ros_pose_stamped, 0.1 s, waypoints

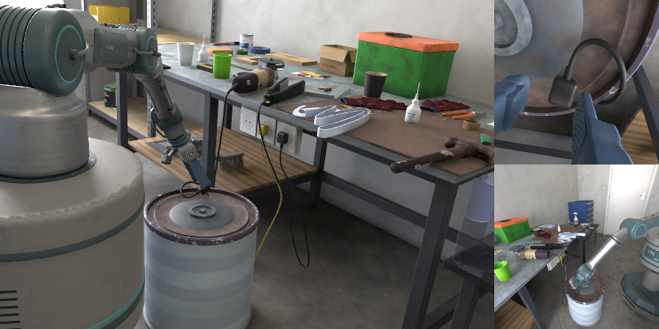R 799 -124 441, 27 -36 -90, 82 58 1, 50. Camera -656 -370 1078, 93 6 -37, 9 -99 7
pose: {position: {x: 0.7990, y: -0.1240, z: 0.4413}, orientation: {x: 0.448, y: 0.864, z: -0.100, w: 0.205}}
gripper: {position: 0.0496}

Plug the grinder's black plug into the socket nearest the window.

pose: {position: {x: 0.8071, y: -0.1380, z: 0.4094}, orientation: {x: 0.447, y: 0.861, z: -0.105, w: 0.221}}
